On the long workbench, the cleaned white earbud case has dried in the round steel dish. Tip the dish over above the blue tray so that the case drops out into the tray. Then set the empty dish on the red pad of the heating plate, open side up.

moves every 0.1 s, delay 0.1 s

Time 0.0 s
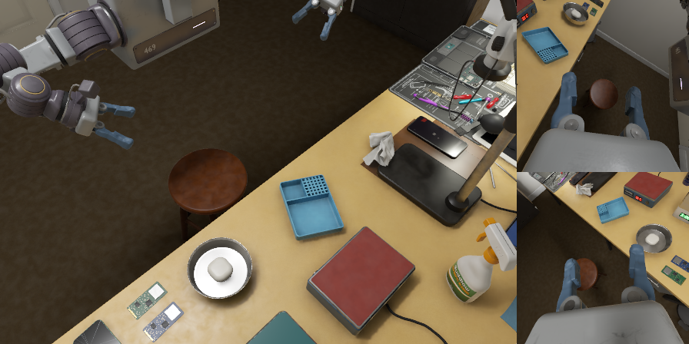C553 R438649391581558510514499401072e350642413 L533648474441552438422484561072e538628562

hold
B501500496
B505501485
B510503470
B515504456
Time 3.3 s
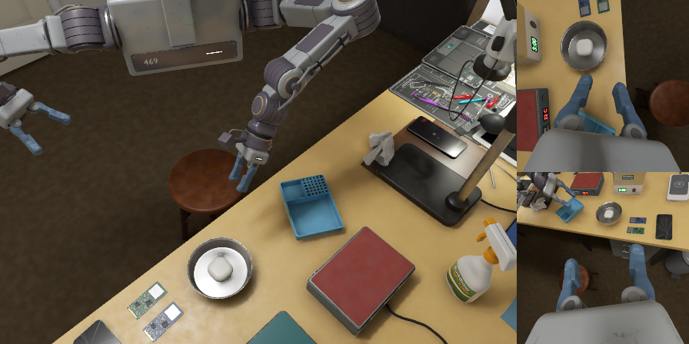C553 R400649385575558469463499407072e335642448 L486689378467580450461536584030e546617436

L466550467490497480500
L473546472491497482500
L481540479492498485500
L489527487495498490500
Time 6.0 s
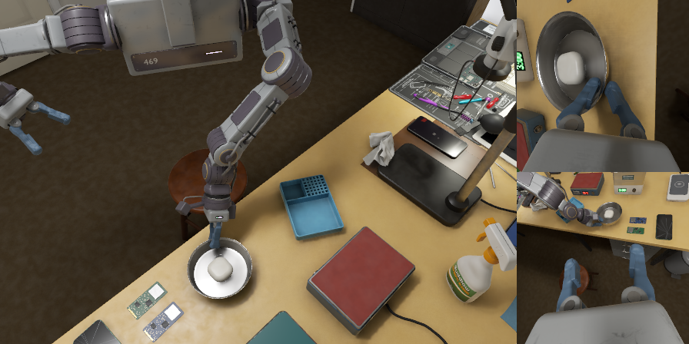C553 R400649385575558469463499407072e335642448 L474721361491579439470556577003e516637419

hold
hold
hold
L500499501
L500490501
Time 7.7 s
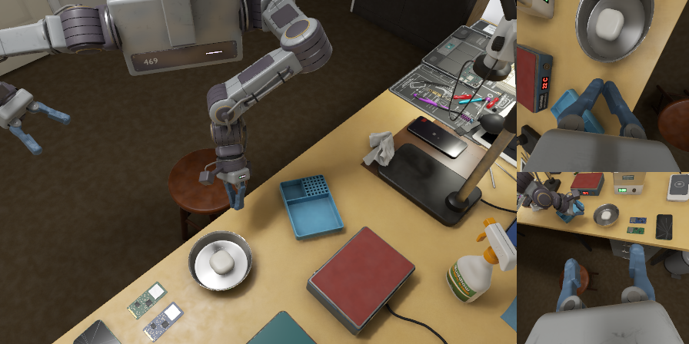C553 R400649385576558469463499407072e335642448 L490702377510584447435546561000e527623423

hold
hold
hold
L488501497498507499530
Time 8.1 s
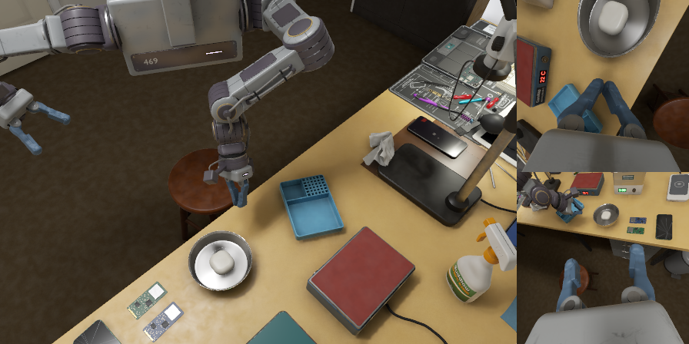C553 R400649385575558469463499407072e335642448 L490702377511585448434545560000e527622423

L476502494497514498500
L468505492496519497500
L466509491495521497500
L470515491495522497500
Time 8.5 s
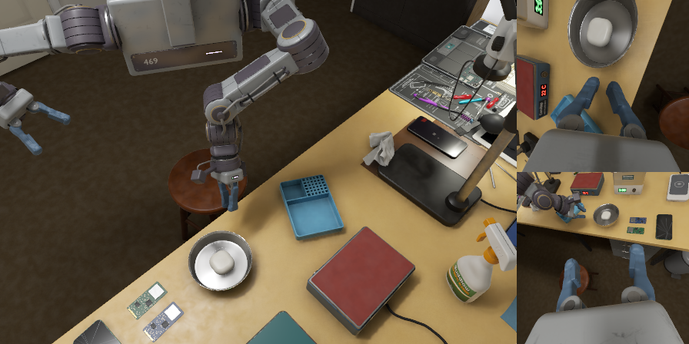C553 R400649385575558469463499407072e335642448 L481703375504582443447550569020e522624422

L474520490495522497500
L482526488496520498500
L489531485496516498500
L495532484498510499500
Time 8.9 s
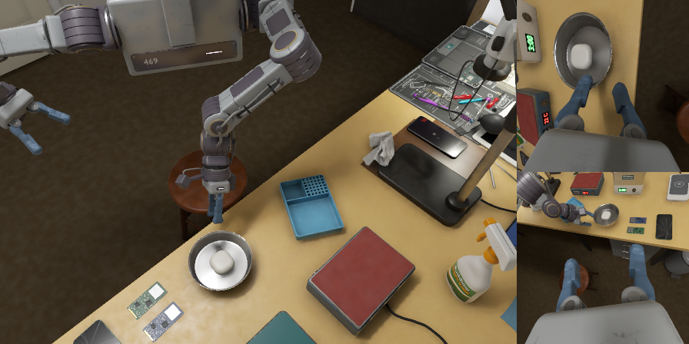C553 R400649385575558469463499407072e335642448 L474711371493580440466555576030e520629420

L499530485
L500525488
L501520491
L501512495
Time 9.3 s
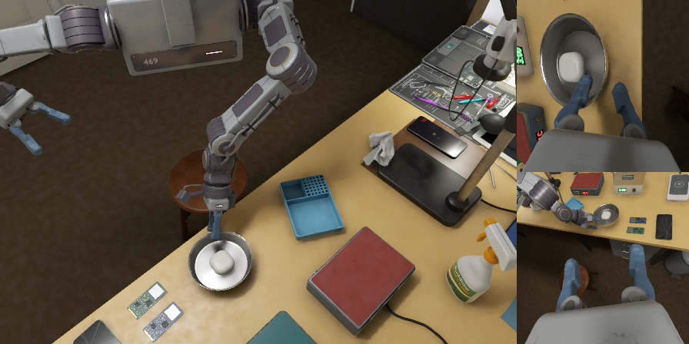C553 R400649385575558469463499407072e335642448 L473720367491579440469555577030e519635419

L501506497
hold
hold
hold
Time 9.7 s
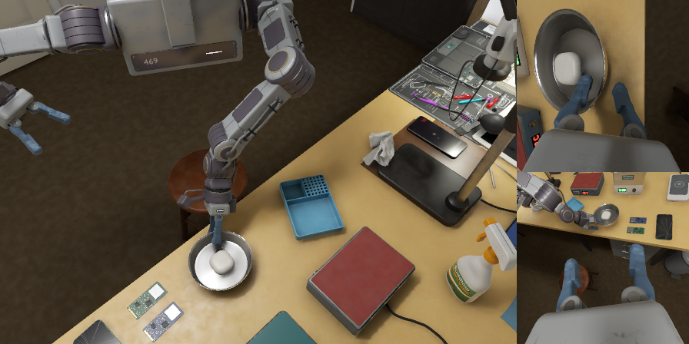C553 R400649385575558469463499407072e335642448 L474722366491579440469555577030e518637419

L500500500499500500470
hold
hold
hold
hold
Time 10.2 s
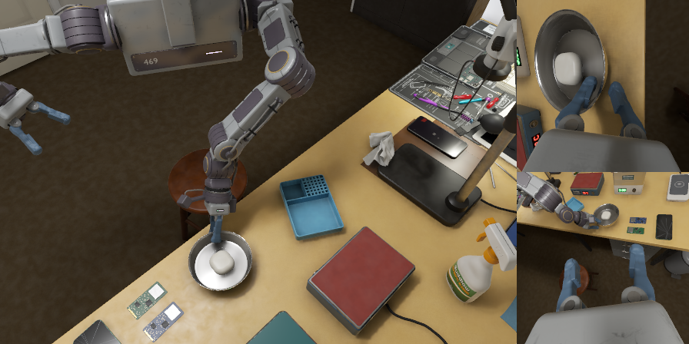C553 R400649385575558469463499407072e335642448 L474722366491579439469556577009e518637419

hold
hold
hold
L500498502
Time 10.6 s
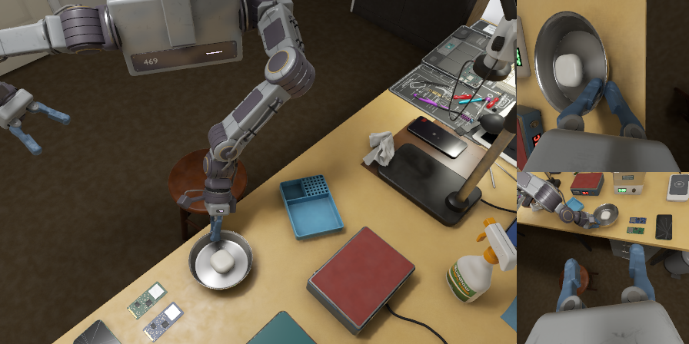C553 R400649385575558469463499407072e335642448 L474722366491579439469556577003e518637419

L500488502
L501476502500499500500
L504462503500495500500
L508455506500490500500
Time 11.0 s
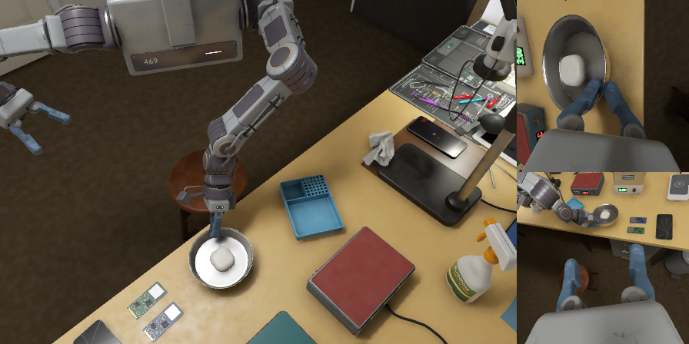C553 R400649386575558469463499407072e335642448 L474717367491579440469555577003e519635419

L516462514499483500500
L524473521499479500500
L530483525502477501500
L531487525505477503500
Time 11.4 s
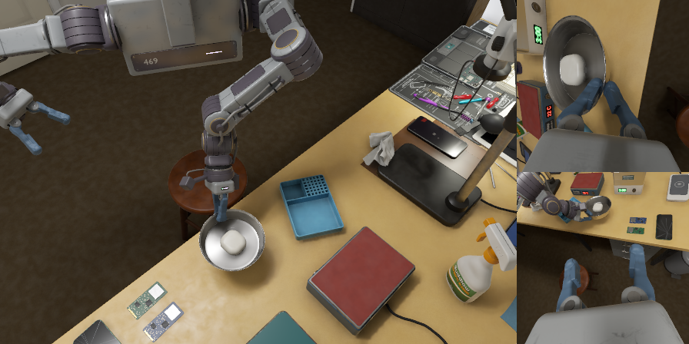C553 R400649386575558469463499407072e335642448 L481705373504580440452554569003e522626421

L531489523508478506500
L530490522510479508500
L530489521510480509500
L530489520510480510500
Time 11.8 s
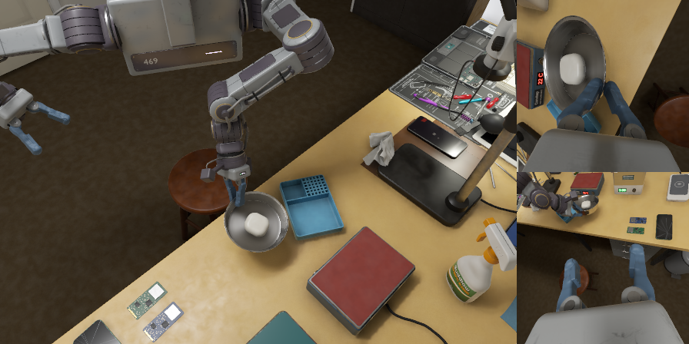C553 R400649386576558469463499407072e335642448 L490702380510586449434544561003e527623423

L531489520509479510500
L532490520508480511500
L534491521507482510500
L534493522505486509500
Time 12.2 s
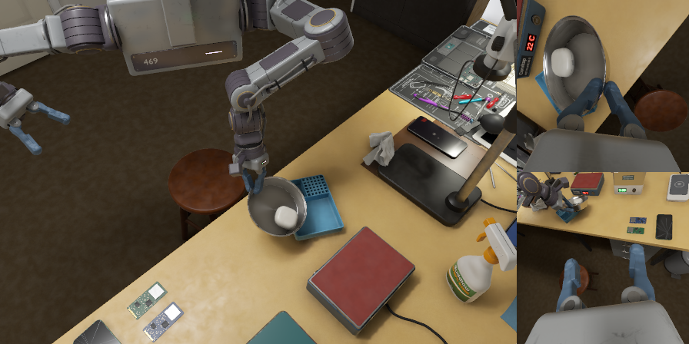C553 R400649385576558469463499407072e335642448 L501699388508592463415526546003e540621430

L526495516
L514498509502496502500
L505499503
hold
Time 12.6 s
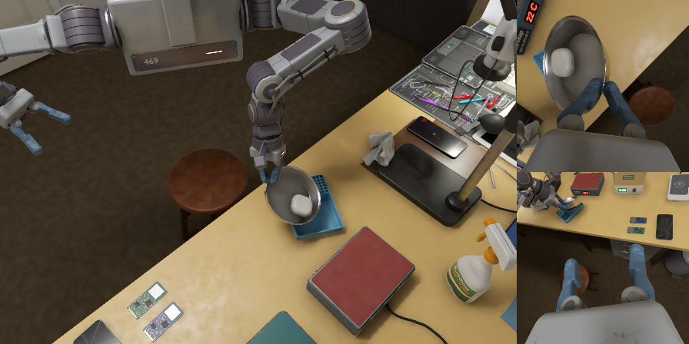C553 R400649386576558469463499407072e335642448 L508698392506594466411520540003e547620435

hold
hold
hold
L501495498503499506500
